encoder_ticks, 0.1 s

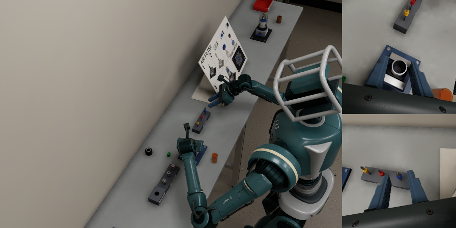R joints 25 26 -23 112 -143 74 2, 538 -135 106, 62 39 -68, 54 -84 0, 30. L joints 33 42 -39 109 -110 63 -22, 477 107 79, 30 -63 -71, -90 -44 0, 38. Torso joints 458. Base. Camera -209 1053 1549, 44 -52 -74, -79 -61 -5
2335,2349,1783,3321,419,2892,2072,30,2419,2530,1600,3294,796,2768,1795,38,458,0,0,2048

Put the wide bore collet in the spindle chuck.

2334,2349,1783,3321,419,2892,2072,30,2418,2540,1606,3303,804,2772,1797,38,458,0,0,2048
